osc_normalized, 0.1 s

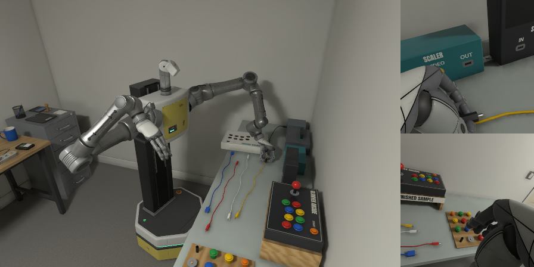R 381 -381 333, 18 18 -97, 94 -33 12, 104, tips 9 -10 133, 25 112 135, 7 113 135, -11 113 131. L 616 273 7, 12 -38 -92, -95 -31 0, 0, tips 18 -39 122, 19 -62 124, 7 -47 75, -11 -44 67. Base. Camera 1080 -1024 904, -53 71 -47, 80 60 -1

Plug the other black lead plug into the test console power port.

[0.000, 0.000, 0.000, 0.000, 0.000, 0.000, -1.00, 0.000, 0.000, 0.000, 0.000, 0.000, 0.000, 0.000, 0.000, 0.000, 0.000, 0.000, 0.000, 0.014, 0.006, 0.019, 0.000, 0.001, 0.021, 1.00, 0.000, 0.000, 0.000, 0.000, 0.000, 0.000, 0.000, 0.000, -0.006, 0.000, -0.003, -0.012, 0.000, 0.000, 0.000]
